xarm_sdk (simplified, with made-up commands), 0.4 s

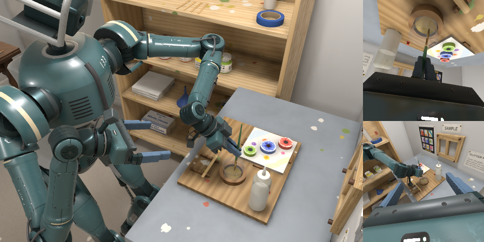R 397 -78 1171, 51 77 -38, 84 -54 3, 110. L 519 180 949, 64 27 -72, -39 92 0, 8. Base. Camera 753 -504 1726, -40 62 -67, 85 52 -3
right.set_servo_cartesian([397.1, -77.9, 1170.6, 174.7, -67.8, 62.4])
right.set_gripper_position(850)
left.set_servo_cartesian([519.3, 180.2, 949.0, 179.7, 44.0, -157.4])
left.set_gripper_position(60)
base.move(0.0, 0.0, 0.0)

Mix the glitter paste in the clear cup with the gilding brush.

right.set_servo_cartesian([397.2, -78.0, 1170.4, 174.8, -67.8, 62.3])
left.set_servo_cartesian([510.2, 161.7, 948.3, 179.5, 43.9, -157.4])
left.set_gripper_position(3)
